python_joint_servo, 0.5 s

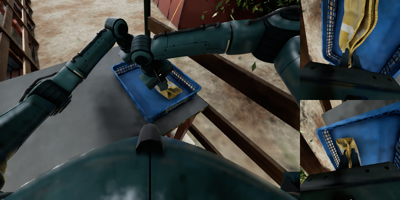R joints 97 11 -104 95 79 -98 50, 465 -58 876, 24 -38 -89, -49 75 -45, 10. L joints 62 13 -47 71 58 -85 -105, 606 33 878, 25 -39 -89, -49 74 -46, 9. Torso joints 322. Base. Head 0 52. Camera 104 0 1242, 62 0 -79, 0 -100 0
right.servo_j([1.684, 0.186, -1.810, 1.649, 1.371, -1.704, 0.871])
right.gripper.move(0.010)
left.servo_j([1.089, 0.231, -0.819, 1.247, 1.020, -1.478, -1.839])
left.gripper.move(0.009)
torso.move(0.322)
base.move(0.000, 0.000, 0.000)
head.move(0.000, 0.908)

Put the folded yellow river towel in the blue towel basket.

right.servo_j([1.671, 0.166, -1.813, 1.647, 1.364, -1.703, 0.895])
right.gripper.move(0.005)
left.servo_j([1.066, 0.254, -0.817, 1.279, 1.022, -1.474, -1.842])
left.gripper.move(0.005)
